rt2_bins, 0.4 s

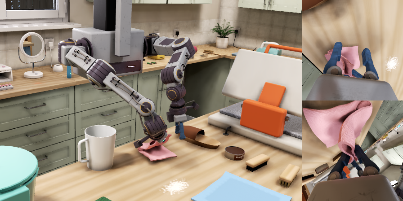R 409 -29 79, -50 59 -63, -87 -28 41, 4. L 438 62 93, 10 14 -98, 88 -48 2, 50. Base. Camera 1371 -933 671, -71 63 -31, 65 76 6

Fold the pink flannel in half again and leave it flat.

0 126 126 157 104 116 105 253 128 150 128 111 137 178 29 128 128 128
